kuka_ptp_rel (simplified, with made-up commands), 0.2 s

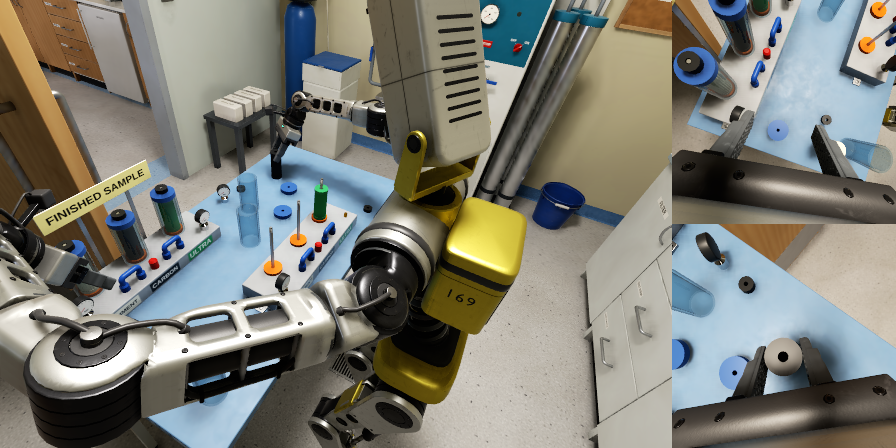R joints 83 42 -88 40 -67 68 -59, 630 -364 90, 30 36 -88, 77 -63 0, 38. L joints 119 58 -122 71 -47 80 -73, 511 341 224, 8 -46 -88, -98 -17 0, 72. Torso joints 439. Base. Camera -17 498 717, 31 -69 -66, -88 -47 8

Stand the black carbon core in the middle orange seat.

R: PTP_REL {A1 2.00, A2 1.17, A3 -0.10, A4 2.40, A5 -0.56, A6 1.53, A7 1.59}
R: GRIP(32.1)
L: PTP_REL {A1 0.05, A2 0.07, A3 0.00, A4 0.10, A5 -0.03, A6 -0.01, A7 0.03}
